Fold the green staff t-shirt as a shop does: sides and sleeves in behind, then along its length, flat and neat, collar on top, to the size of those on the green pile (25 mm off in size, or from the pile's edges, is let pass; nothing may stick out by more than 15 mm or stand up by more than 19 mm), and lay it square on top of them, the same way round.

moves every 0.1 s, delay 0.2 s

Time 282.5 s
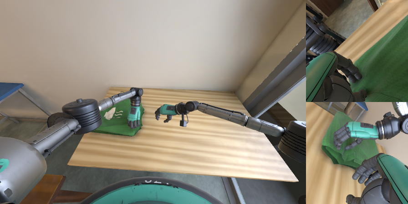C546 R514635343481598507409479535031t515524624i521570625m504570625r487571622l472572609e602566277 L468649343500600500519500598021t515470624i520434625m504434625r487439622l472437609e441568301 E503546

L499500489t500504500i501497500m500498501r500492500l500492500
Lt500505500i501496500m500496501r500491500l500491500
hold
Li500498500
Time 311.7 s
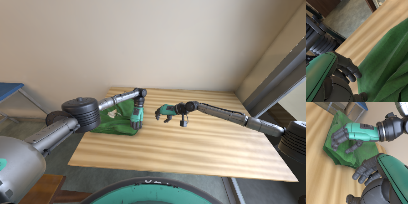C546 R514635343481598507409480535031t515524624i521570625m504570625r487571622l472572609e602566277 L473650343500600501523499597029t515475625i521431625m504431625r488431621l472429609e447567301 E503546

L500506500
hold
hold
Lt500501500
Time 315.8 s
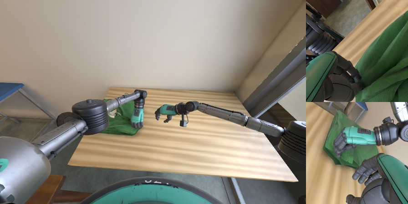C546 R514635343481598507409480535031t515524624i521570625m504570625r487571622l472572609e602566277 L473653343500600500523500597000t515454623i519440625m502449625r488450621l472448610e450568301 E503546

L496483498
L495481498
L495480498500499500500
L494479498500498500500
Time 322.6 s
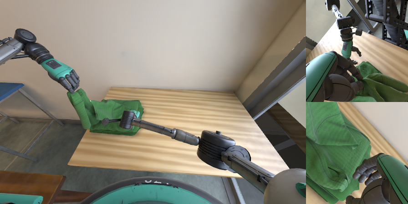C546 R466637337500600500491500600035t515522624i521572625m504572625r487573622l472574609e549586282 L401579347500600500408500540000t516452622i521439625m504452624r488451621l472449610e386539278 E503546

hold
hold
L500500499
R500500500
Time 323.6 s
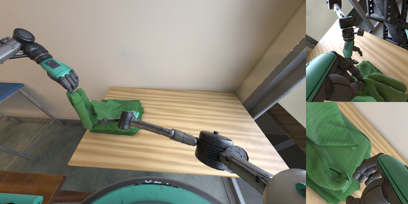C546 R466637337500600500491500600035t515522624i521572625m504572625r487573622l472574609e549586282 L401578347500600500408500539000t516452622i521439625m504452624r488451621l472449610e386539278 E503546

R499503503500502500500t500507499i500498500m500499500e497494506
R499505504500503500500t500502500i500500501m500500501e495494506
R498507504500504500500t500498500i500499500m500499500e494495504
R498508504500504500500e493495503
R499508504500504500500e493495503
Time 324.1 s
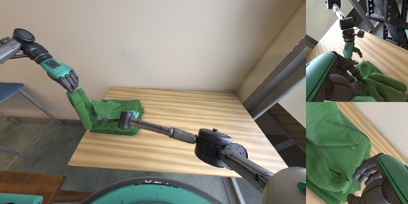C546 R466639338500600500494500600030t515526624i521571626m504572626r487572622l472573609e547584284 L401578347500600500408500539000t516452622i521439625m504452624r488451621l472449610e386539278 E503546

R499509503500503500500e494496503
R499510502500503500500e494497502
R500511501500503500500e494499500
R500510501500503500500
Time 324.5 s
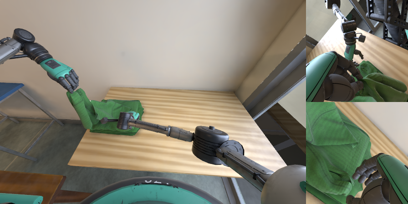C546 R465643339500600500499500600033t515523624i521570625m504571625r487572622l472573609e545582285 L401578347500600500408500539000t516452622i521439625m504452624r488451621l472449610e386539278 E503546

R499511500500503500500
R500511500
R500509500500502500500
R500507500
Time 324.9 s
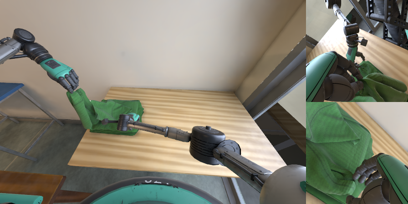C546 R465647340500600500504500600033t515523624i521570625m504571625r487572622l472573609e542583284 L401578347500600500408500539000t516452622i521439625m504452624r488451621l472449610e386539278 E503546

hold
hold
hold
hold
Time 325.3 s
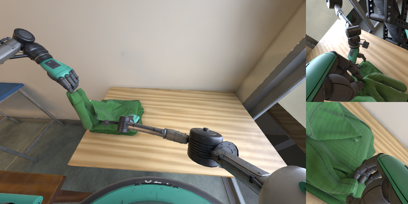C546 R465650340500600500505500600033t515523624i521570625m504571625r487572622l472573609e541583283 L401578347500600500408500539000t516452622i521439625m504452624r488451621l472449610e386539278 E503546

R499501500t500504500i500496500m500495500r500494500l500495500
R498502500
Rt500504500i500496500r500494499l500495500
R499500500t500504500i500496500m500495500r500494499l500495500
Ri500496500r500494500l500495500
Rt500504500i500496500m500495500l500495500
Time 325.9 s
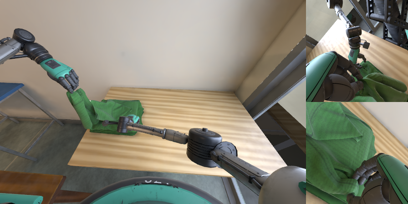C546 R464651340500600500505500600024t515527624i521566625m504566625r487565622l472568609e540583283 L401579347500600500408500539000t516452622i521439625m504452624r488451621l472449610e386539278 E503546

Rt500504500i500496500m500495500r500495500l500495500
Rt500504500i500496500m500495500r500495500l500495500
Rt500504500i500496500m500495500r500495500l501495500
Rt500504500i500495500m500495500r500495500l501495500
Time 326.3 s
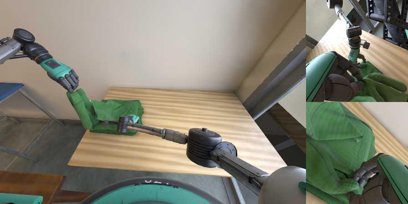C546 R464651340500600500505500600015t515531624i521562625m504560625r487559622l472562609e540583283 L401578347500600500408500539000t516452622i521439625m504452624r488451621l472449610e386539278 E503546

Rt500504500i500495500m500495500r500495500l500495500
Rt500505500i500495500m500495500r500494500l500496500
Rt500505500i500495500m500495500r500494500l500495500
Rt500505500i500494500m500495500l500495500
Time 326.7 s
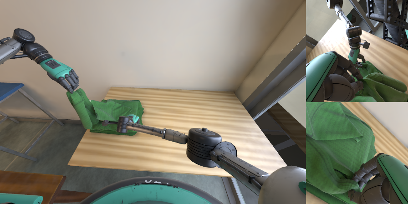C546 R464650340500600500505500600005t515535624i521556626m504554625r487552622l472555609e540583283 L401578347500600500408500539000t516452622i521439625m504452624r488451621l472449610e386539278 E503546

Rt500506499i500493499m500494499l500495500
Rt500508499i500492498
Rt501513496i499492497
Rt503530487i498484493m501491495
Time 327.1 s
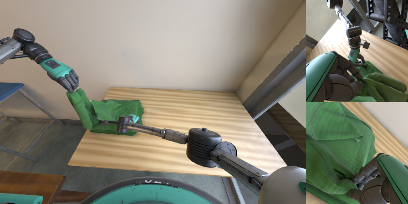C546 R464650340500600500505500600001t515535626i521553626m504551627r487547622l472549609e540583283 L401578347500600500408500539000t516452622i521439625m504452624r488451621l472449610e386539278 E503546

R500500499t505544476i497476488m502487492
Rt506545474i497473487m502486492
hold
hold
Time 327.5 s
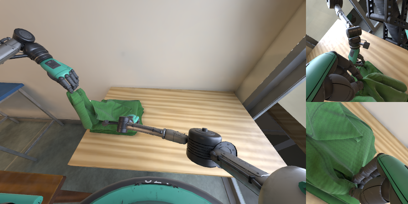C546 R464651340500600500505500600000t515540624i522553626m503547624r487547622l472549609e540583283 L401578347500600500408500539000t516452622i521439625m504452624r488451621l472449610e386539278 E503546

Rt506543475i496472486
Rt506543474
Rm502490494
hold
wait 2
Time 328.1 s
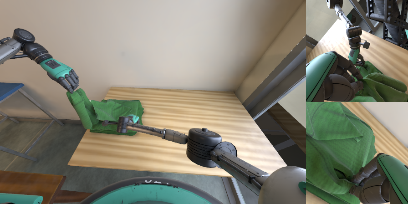C546 R464651340500600500505500600000t516542624i523554627m504545624r487547622l472549609e540583283 L401578347500600500408500539000t516452622i521439625m504452624r488451621l472449610e386539278 E503546

R500496499
R501491498
R501487496
R501485495
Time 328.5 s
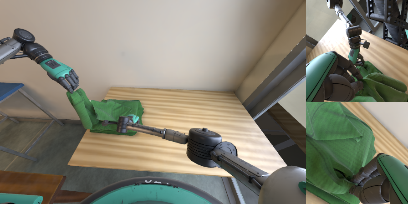C546 R464649339500600500505500600000t516542624i523554627m505546625r487547622l472549609e541583283 L401579347500600500408500539000t516452622i521439625m504452624r488451621l472449610e386539278 E503546

R500483495e506493508
R500482495e507489512
R501482495e507490510
R501481494
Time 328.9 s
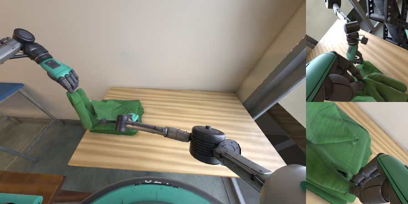C546 R464642338500600500505500600000t516542624i523554627m505546625r487547622l472549609e544581286 L401578347500600500408500539000t516452622i521439625m504452624r488451621l472449610e386539278 E503546

R500480494
R501481494
R501483494
R501484495
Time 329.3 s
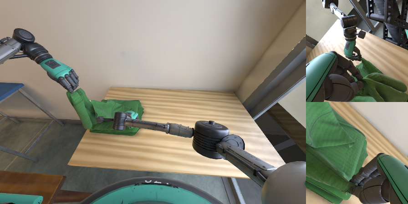C546 R464635335500600500505500600000t516542624i523554627m505546625r487547622l472549609e546579288 L401578347500600500408500539000t516452622i521439625m504452624r488451621l472449610e386539278 E503546

R500486496e502494505
R500489497e502492507
R500494498e501494505
hold
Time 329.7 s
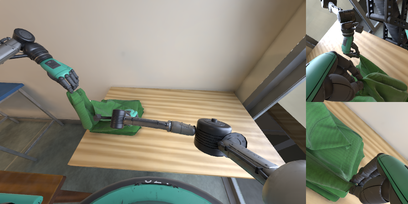C546 R464629333500600500505500600000t516542624i523554627m505546625r487547622l472549609e547577289 L401578347500600500408500539000t516452622i521439625m504452624r488451621l472449610e386539278 E503546

hold
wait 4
R503496500 L500497501500498500500
R506493500 L500495501500496499500
R508491501501500500500 L500493501500495499500
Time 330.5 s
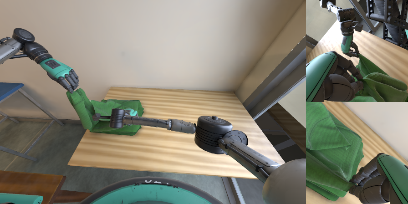C546 R465628333500600500505500600000t516542624i523554627m505546625r487547622l472549609e548576290 L401578347500600500408500539000t516452622i521439625m504452624r488451621l472449610e386539278 E503546

R509491501 L500493501499494499500
R510489501501500500500 L501493502499494499500
R511488502 L501492502500493499500
R511487502501500500500 L501492502500493499500
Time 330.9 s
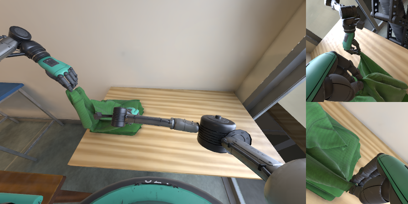C546 R468625333500600501505499600000t516542624i523554627m505546625r487547622l472549609e552576291 L401576347501600499405502532000t516452622i521439625m504452624r488451621l472449610e386539278 E503546

R512487502 L500491502500492499500
R513486501502500500500 L500491502500492499500i499523490
R515485502 L500490502500492499500
R515483502502500500500 L500490502499491498500
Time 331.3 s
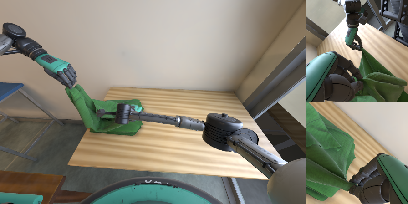C546 R472620334500600502505498600000t516542624i523554627m505546625r487547622l472549609e557574292 L401573348503600500403503522000t516452622i521439625m504452624r488451621l472449610e385538277 E503546

R516482502502500500500e515492504 L500489502500491498500t504470480i492520491
R516482502502500499500 L500489502500491498500t502492495i495507497
R517481502502500499500 L501489503500490498500t502497499m500501500
R518480502503500500500 L501489503500490498500i498507497
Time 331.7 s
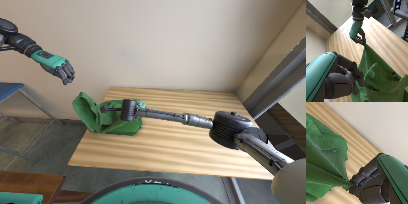C546 R479613335500600505505495600000t516542624i523554627m505546625r487547622l472549609e563572293 L401569349505600500401505510000t515427608i522454619m505461620r488451621l472449610e383537275 E503546

R519478503503500500500 L500489502500490497500t505496498i499508496m500500499r500499500l501499500
R519477503503500500500 L500488502500489497500m500500499
R520477503503500500500 L501488503500489497500
R521476503504500500500 L501487503501489497500t504502502i499504498m500498501
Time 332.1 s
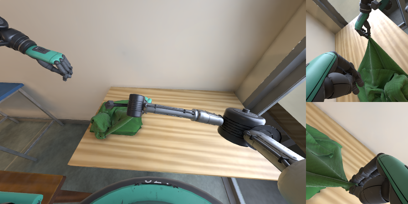C546 R486605337501600509505491599000t516542624i523554627m505546625r487547622l472549609e570569293 L402564350509600500400509496000t513427609i521452620m505460620r488450621l472448610e382537273 E503546

R522476503504500499500e519488501 L501487503501488497500t502508506i500501500m499497502
R522474503504501499500e519486501 L501487502501488497500t501515510i501496501m499495503
R522474503504501499500 L500487502501488496500t499521513i502493502m499493504
R522473503504500500500 L500487503501488496500t499526514i502490503m499492504
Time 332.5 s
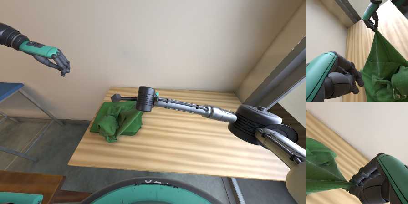C546 R495595338501599515505485599000t516542624i523554627m505546624r487547622l472549609e578565293 L402559352513599503403513479000t514427610i522452621m504459620r488450621l473448610e380536269 E503546

R523473503504500500500 L500488503501488497500t498525513
R524472504504500500500 L501487503501488497500i502492502m499494503
R524472504505500500500 L501486502502487496500t497523511
R525472504505500499500 L502486502502487496500
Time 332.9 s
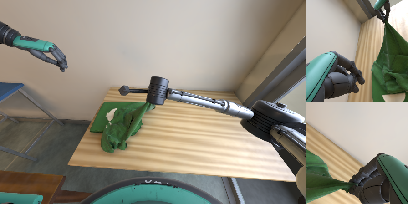C546 R504584340501598521505479598000t516542624i523554627m505546624r487547622l472549609e586561292 L402554353517598506409518464000t515431614i523447622m504457622r488450621l473448610e378535265 E503546

R525471503505500499500e521485494 L502487502502488496500t496517506i501497500m499495502
R525469503505500500500e521483493 L502487502503488496500t496516506i501497501
R519476503504500500500 L502490502503490497500m498495502
R510488502 L501494501i501497501
